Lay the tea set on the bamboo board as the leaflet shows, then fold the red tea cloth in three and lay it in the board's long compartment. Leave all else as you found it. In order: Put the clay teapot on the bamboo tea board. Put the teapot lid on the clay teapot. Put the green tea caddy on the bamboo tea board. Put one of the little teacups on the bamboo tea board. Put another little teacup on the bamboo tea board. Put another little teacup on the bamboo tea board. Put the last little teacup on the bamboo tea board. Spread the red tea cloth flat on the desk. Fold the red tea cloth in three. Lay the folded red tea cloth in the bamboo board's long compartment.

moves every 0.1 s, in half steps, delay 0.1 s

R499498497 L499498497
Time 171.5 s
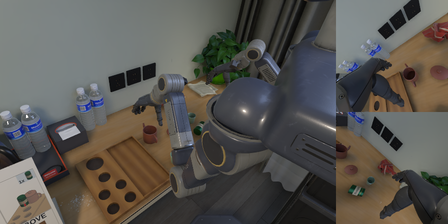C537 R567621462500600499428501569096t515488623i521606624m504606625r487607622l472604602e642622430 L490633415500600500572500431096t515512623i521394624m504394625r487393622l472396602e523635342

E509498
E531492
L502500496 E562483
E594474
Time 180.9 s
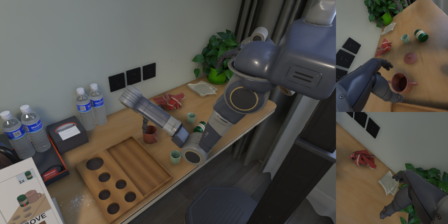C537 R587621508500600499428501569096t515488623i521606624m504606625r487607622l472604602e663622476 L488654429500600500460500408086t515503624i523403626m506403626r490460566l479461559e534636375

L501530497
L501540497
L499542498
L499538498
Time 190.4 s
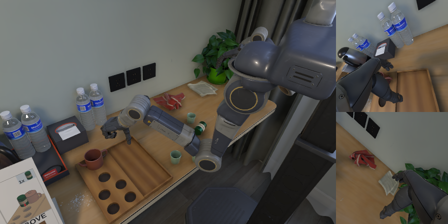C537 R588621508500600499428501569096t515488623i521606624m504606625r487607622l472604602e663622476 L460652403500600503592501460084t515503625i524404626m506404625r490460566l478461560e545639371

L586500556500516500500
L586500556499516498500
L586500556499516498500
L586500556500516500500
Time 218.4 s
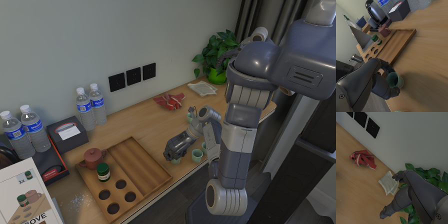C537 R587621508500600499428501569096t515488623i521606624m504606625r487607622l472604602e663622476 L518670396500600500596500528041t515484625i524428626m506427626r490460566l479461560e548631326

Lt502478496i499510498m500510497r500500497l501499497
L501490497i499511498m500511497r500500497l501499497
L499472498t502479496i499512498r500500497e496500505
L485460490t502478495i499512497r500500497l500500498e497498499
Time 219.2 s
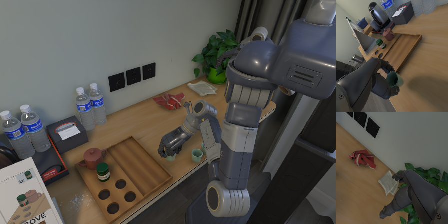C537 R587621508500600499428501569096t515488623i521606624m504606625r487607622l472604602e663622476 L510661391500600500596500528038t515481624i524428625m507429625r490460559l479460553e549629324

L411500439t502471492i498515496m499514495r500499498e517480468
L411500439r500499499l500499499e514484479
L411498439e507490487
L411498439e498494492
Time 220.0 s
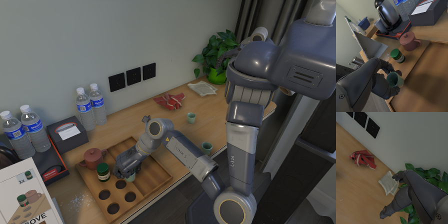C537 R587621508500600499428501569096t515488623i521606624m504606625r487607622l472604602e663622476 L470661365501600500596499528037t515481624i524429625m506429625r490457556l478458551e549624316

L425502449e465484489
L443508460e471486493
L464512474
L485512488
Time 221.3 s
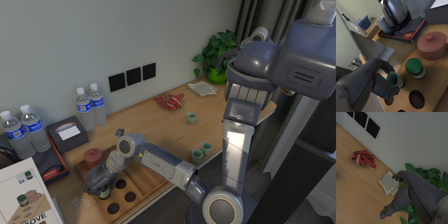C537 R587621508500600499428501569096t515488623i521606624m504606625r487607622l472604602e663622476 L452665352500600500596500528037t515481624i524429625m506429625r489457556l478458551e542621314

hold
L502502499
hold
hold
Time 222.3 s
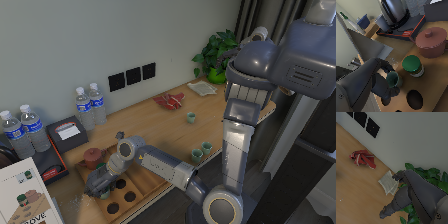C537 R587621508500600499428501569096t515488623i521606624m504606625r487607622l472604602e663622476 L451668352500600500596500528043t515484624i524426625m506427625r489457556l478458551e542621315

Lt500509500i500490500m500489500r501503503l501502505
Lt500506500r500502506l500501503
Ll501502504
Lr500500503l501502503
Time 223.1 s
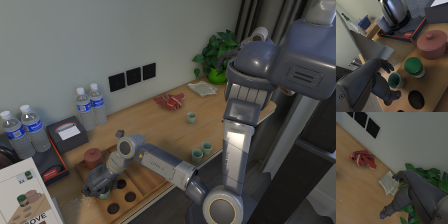C537 R587621508500600499428501569096t515488623i521606624m504606625r487607622l472604602e663622476 L451666352500600500596500528062t515492624i524415625m506415625r490460564l479461558e542621314

L511434530500504500500r500500502
L521446557500508500500
L526466579500510500500
L530484591500512500500e462504522
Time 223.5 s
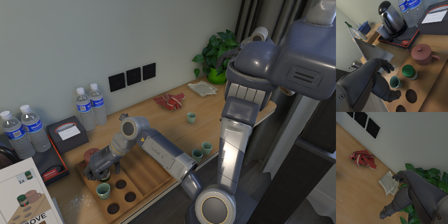C537 R587621508500600499428501569096t515488623i521606624m504606625r487607622l472604602e663622476 L454652362500600500597500524061t515492624i524415625m506415625r490460566l478461559e537619314

L538496593500512500500e467508527
L546500591500512500500e471512531
L553500587502514499500
L562498583502514499500
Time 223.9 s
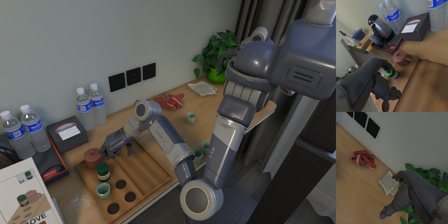C537 R587621508500600499428501569096t515488623i521606624m504606625r487607622l472604602e663621476 L462651380500600500599500516061t515492624i524415625m506415625r490460566l478461559e529621320

L572500575500514500500
L577500568500514500500e491516530
L583500558500514500500e493514526
L588500551500514500500e500514525
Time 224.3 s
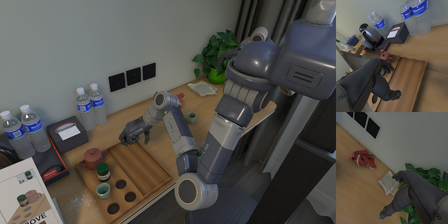C537 R587621508500600499428501569096t515488623i521606624m504606625r487607622l472604602e663622476 L479651399500600500600500504061t515492624i524415625m506415625r490460566l478461559e527624327

L594500541500512500500e519524528
L596500533499512498500e546536532
L600500526501512497500e562536531
L602500521502512499500e555528523
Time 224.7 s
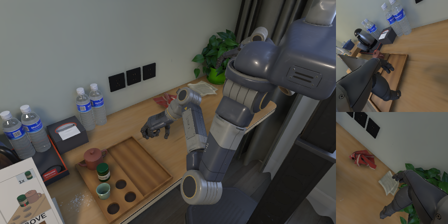C537 R587621508500600499428501569096t515488623i521606624m504606625r487607622l472604602e663622476 L499651407500600500600500495061t515492624i524415625m506415625r490460566l478461559e531630333

L601498516500512500500e531516515
L600500510500512500500e514506513
L602502505499510498500e507506514
L605500501499510498500e510510519
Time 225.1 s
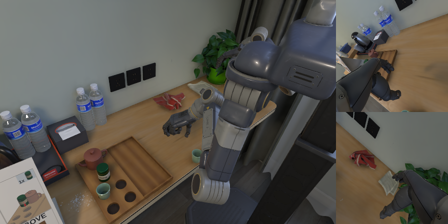C537 R588621508500600499428501569096t515488623i521606624m504606625r487607622l472604602e663621476 L522651411499600500599501486061t515492624i524415625m506415625r490460566l478461559e539634336

L594500498499510498500e513510520
L573504497499506498500e526510511
L559506496499504498500e544510502
L557506497499506498500e548508497
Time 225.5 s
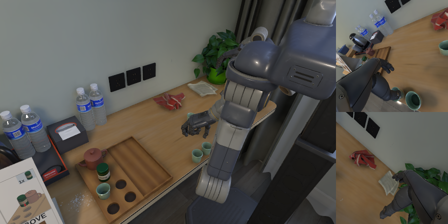C537 R588621508500600499428501569096t515488623i521606624m504606625r487607622l472604602e663621476 L540652411499600500598501481061t515492624i524415625m506415625r490460566l478461559e542636340

L560516498499506498500e532504497
L560528498500506500500e512500498
L544534497e500500496
L520532496499504498500
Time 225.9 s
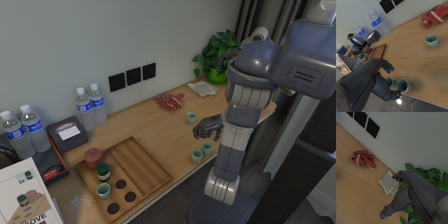C537 R588621508500600499428501569096t515488623i521606624m504606625r487607622l472604602e663621476 L552656411499600500597501477061t515492624i524415625m506415625r490460566l478461559e549636339

L507520496
L501508497
hold
hold
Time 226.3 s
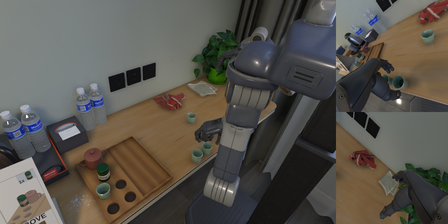C537 R587621508500600499428501569096t515488623i521606624m504606625r487607622l472604602e663622476 L554660411500600500597500476061t515492624i524415625m506415625r490460566l478461559e549636338

L501510497
L501524497
L499536498
L499538498502498499500
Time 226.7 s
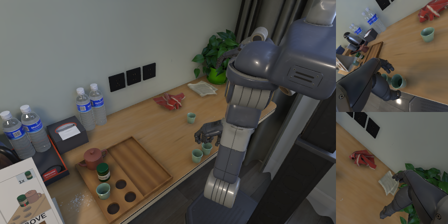C537 R588621508500600499428501569096t515488623i521606624m504606625r487607622l472604602e663622476 L554662411500600500597500476061t515492624i524415625m506415625r490460566l478461559e548636337

L501532497
L501524497
L501512497
hold
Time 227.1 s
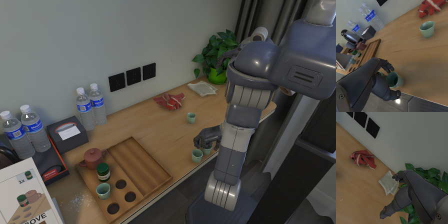C537 R588621508500600499428501569096t515488623i521606624m504606625r487607622l472604602e663622476 L554669411500600500597500477061t515492624i524415625m506415625r490460566l478461559e548635334

hold
Lt500496500i500504500m501504500
Lt500495500i500505500m501505500
Li500505500m500505500
Lt500496500i500505500m500505500
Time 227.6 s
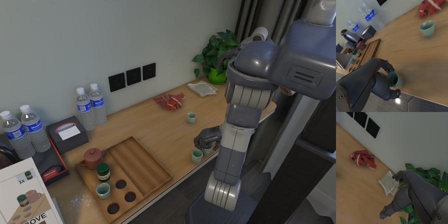C537 R588621508500600499428501569096t515488623i521606624m504606625r487607622l472604602e663622476 L554670410500600500597500477054t515488625i524419625m507419625r490460566l478461559e548634334

Lt500496500i500505500m500505500
Lt500496500i500505500m500505500
Lt500496500i500505500m500505500
Lt500496500i500505500m500505500
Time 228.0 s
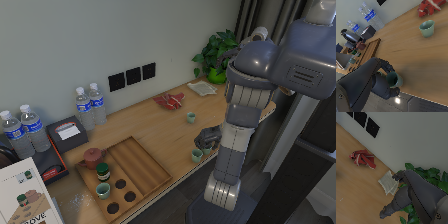C537 R588621508500600499428501569096t515488623i521606624m504606625r487607622l472604602e663622476 L554670410500600500597500477043t515484625i524425625m506425625r490460566l478461559e548634334

Lt500499500i500505500m500505500
Lt500495499i500502499m500502499
Lt501483497i499506499m500506498r500499498l501499498
Lt502472493i499510497m499510496r500500497
L500498500t502471492i498513497m499513496r500500497l501499497
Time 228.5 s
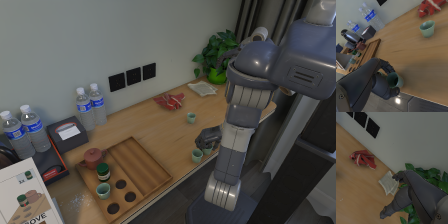C537 R588621508500600499428501569096t515488623i521606624m504606625r487607622l472604602e663622476 L554670410500600500597500477040t515483624i524428625m506428625r490460566l478461559e548634334

L500482500t502471492i498516496m500515495r500500497
L499462498m500515495r500500497l500500498
L494442497r500500497l500500498
L483430498r500500497l500500498
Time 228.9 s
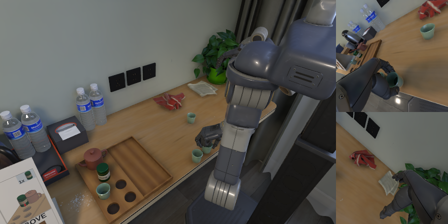C537 R588621508500600499428501569096t515488623i521606624m504606625r487607622l472604602e663622476 L554666411500600500597500477037t515481624i524428625m506428625r490460562l479460556e548635335

L457436500500496500500
L428452502500494500500t503471492r500499497l500499498
L408474501500492500500
L396492501501490502500
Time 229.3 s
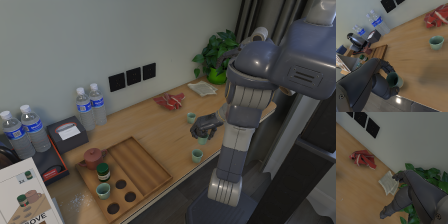C537 R588621508500600499428501569096t515488623i521606624m504606625r487607622l472604602e663622476 L544653411501600500598500479037t515481624i524429625m506428625r490460559l479460553e551636338

L391498499501490502500r500499499l500499499
L392500496501490502500
L392500492501490502500
L391500486500488500500r499499499l500500499
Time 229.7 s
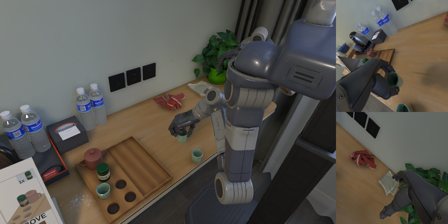C537 R587621508500600499428501569096t515488623i521606624m504606625r487607622l472604602e663622476 L524652411501600500599499485037t515481624i524429625m506428625r490458557l478459552e558637338

L393500477501488502500
L396500469501488502500
L399500459501486502500
L403500449501486502500
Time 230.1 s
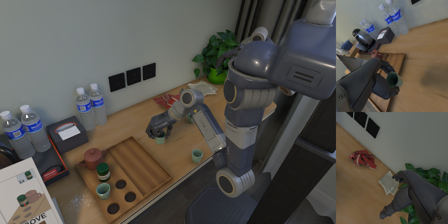C537 R587621508500600499428501569096t515488623i521606624m504606625r487607622l472604602e663622476 L497652407501600500600499495037t515481624i524429625m506428625r490458556l478459551e562639349

L411500439501486502500
L419500428500486500500
L429500418498486501500
L441500409499486503500
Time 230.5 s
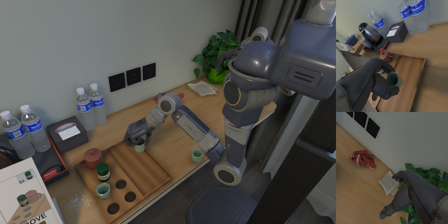C537 R587621508500600499428501569096t515488623i521606624m504606625r487607622l472604602e663622476 L477652394501600500600499506037t515481624i524429625m506428625r490458556l478459551e561641361

L455500402501486502500
L465500396501486502500
L475500393500486500500
L483500391500488500500e479498529
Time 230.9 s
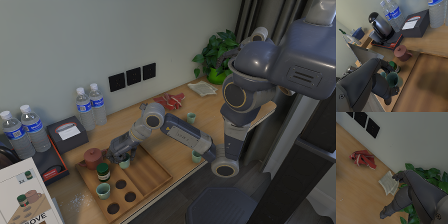C537 R587621508500600499428501569096t515488623i521606624m504606625r487607622l472604602e663622476 L467652375500600501599500515037t515481624i524429625m506428625r490458556l478459551e558641367

L488506391498488501500e478498527
L492514396498490501500
L496530412498492501500
L498544433500492500500
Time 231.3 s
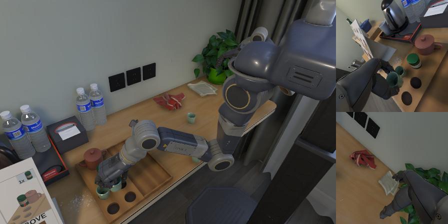C537 R587621508500600499428501569096t515488623i521606624m504606625r487607622l472604602e663622476 L463653352500600500597499524037t515481624i524429625m506428625r490458556l478459551e552640373

L500544462
L499534485
L501518497
hold
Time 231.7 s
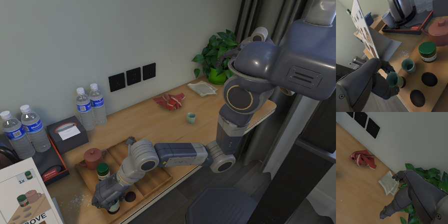C537 R587621508500600499428501569096t515488623i521606624m504606625r487607622l472604602e663622476 L462662339501600501596499528037t515481624i524429625m506428625r490458556l478459551e554640371

hold
L500500500
L500502500
L498510501
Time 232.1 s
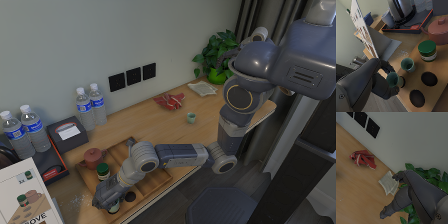C537 R587621508500600499428501569096t515488623i521606624m504606625r487607622l472604602e663622476 L463663340500600500596499528037t515481624i524429625m506428625r490458556l478459551e555640370

L498518501
L498522501
L500520500
L502512499
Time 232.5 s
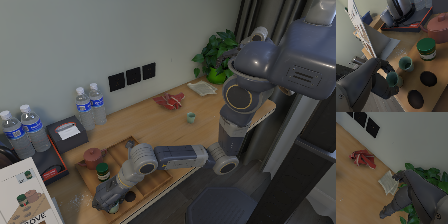C537 R587621508500600499428501569096t515488623i521606624m504606625r487607622l472604602e663622476 L462667340501600500596499528037t515481624i524429625m506428625r490458556l478459551e556641369

hold
hold
Lt503478495i498511498m500511497
Lt501492499i499504499m500504499
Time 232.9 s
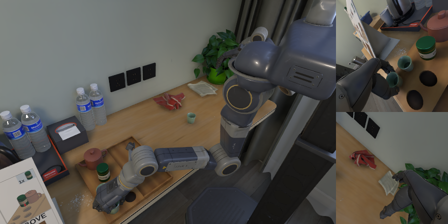C537 R587621508500600499428501569096t515488623i521606624m504606625r487607622l472604602e663622476 L462668340500600500596500528037t515481624i524429625m506428625r490458556l478459551e557641368

Lt500501500i500499500m500499500
Lt499502500i500498500m500498500
Lt500503500i500497500m500497500
Lt500503500i500496500m500496500
Lt500509500i500489500m500489500r500500503l501501504
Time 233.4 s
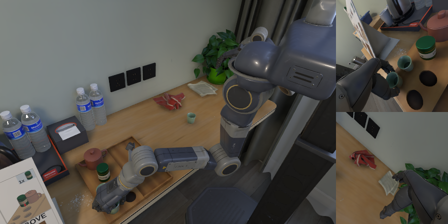C537 R587621508500600499428501569096t515488623i521606624m504606625r487607622l472604602e663622476 L462668340501600500596499528044t515484624i524425625m506425625r490458556l478459551e557641368

Lr500501504l500501503
Lt500505500r500502507l501502506
Ll500500503
L500498500r500499503l500500503
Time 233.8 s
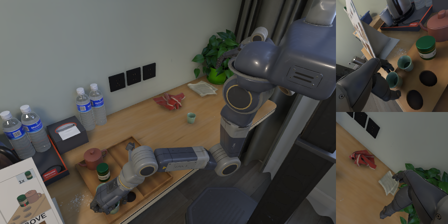C537 R587621508500600499428501569096t515488623i521606624m504606625r487607622l472604602e663622476 L462668340501600500596499528061t515492624i524415625m506415625r490459562l478460556e557641368

L500482500r500500502l500500502
L503464505r500500502
L516454526497502499500l501500501
L530456552493504499500l501500501
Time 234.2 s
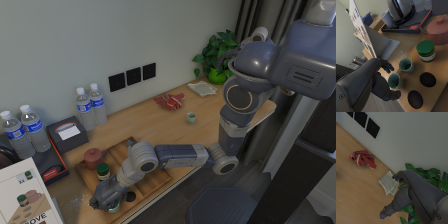C537 R587621508500600499428501569096t515488623i521606624m504606625r487607622l472604602e663622476 L462663341500600500596500528062t515492624i524415625m506415625r490459565l478460558e556641369

L542474575492506498500r500501501
L549492589492508498500
L556500593490508498500
L561500590489508497500
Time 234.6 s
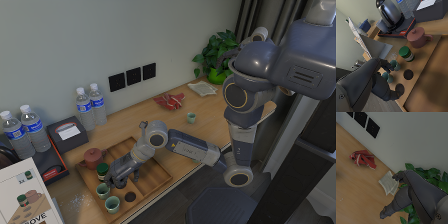C537 R588621508500600499428501569096t515488623i521606624m504606625r487607622l472604602e663622476 L470658356501600494597500524062t515492624i524415625m506415625r490460566l479460559e566640357

L568500586491508496500
L573500582492508498500
L580500573490508498500
L586502568489508497500e482492466
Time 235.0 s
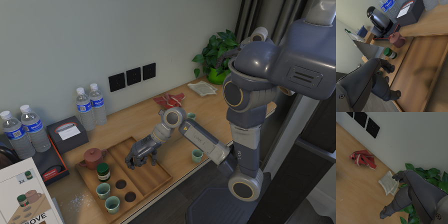C537 R587621508500600499428501569096t515488623i521606624m504606625r487607622l472604602e663622476 L487658377502599485599501517062t515492624i524415625m506415625r490460566l479460559e569637344

L590502563491508496500e473496476
L593502557489508497500
L597500551489508497500
L596500544492508498500
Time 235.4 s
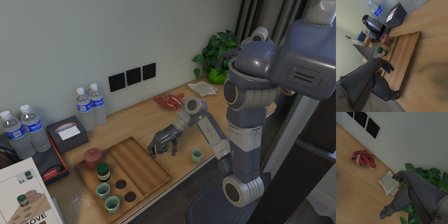C537 R587621508500600499428501569096t515488623i521606624m504606625r487607622l472604602e663622476 L507659390501597476599501510062t515492624i524415625m506415625r490460566l479460559e564636338

L574500529494504497500
L550500517495502498500
L538502512496502497500e506504515
L537502510496504497500e529502516
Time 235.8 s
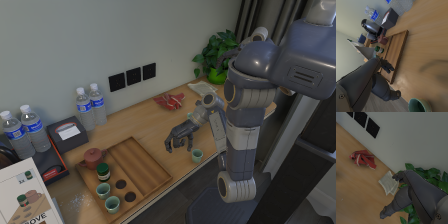C537 R588621508500600499428501569096t515488623i521606624m504606625r487607622l472604602e663622476 L522659396501596472600501507062t515492624i524415625m506415625r490460566l479460559e560637340

L537500510e543502518
L542500512497502499500e546500519
L548502513495504498500e550496517
L550502514495504498500e551492516
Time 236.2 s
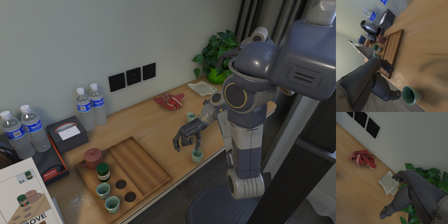C537 R588621508500600499428501569096t515488623i521606624m504606625r487607622l472604602e663622476 L529659398501595470600501506062t515492624i524415625m506415625r490460566l479460559e568637343

L549502515497504499500e545492512
L541504510497504499500e532494508
L529506507e518496504
L513504502
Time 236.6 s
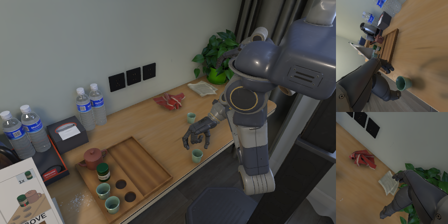C537 R588621508500600499428501569096t515488623i521606624m504606625r487607622l472604602e663622476 L540659401500594466600501502062t515492624i524415625m506415625r490460566l479460559e577636346

L504502498
hold
hold
L500512496e521492493
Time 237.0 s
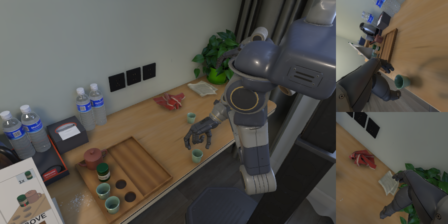C537 R588621508500600499428501569096t515488623i521606624m504606625r487607622l472604602e663621476 L541660402500594466600500502062t515492624i524415625m506415625r490460566l479460559e578635346

L501526493e542484489
L502534490e549478485
L502538490e545476487
L500532491e531482490
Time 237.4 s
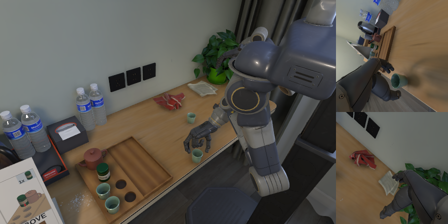C537 R588621508500600499428501569096t515488623i521606624m504606625r487607622l472604602e663622476 L541666401501594466600500502062t515492624i524415625m506415625r490460566l479460559e585633344

L501524493
L500512496
hold
hold
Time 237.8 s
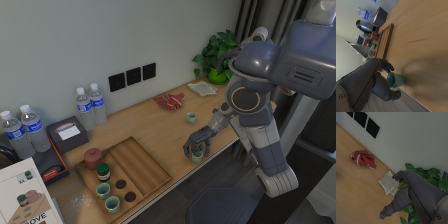C537 R588621508500600499428501569096t515488623i521606624m504606625r487607622l472604602e663622476 L541670400501594466600500502062t515492624i524415625m506415625r490460566l479460559e589630342

Lt500496500i500505500m500504500
Lt500495500m500505500
Li500505500m500505500
Lt500496500i500505500m500505500
Lt500496500i500505500m500505500
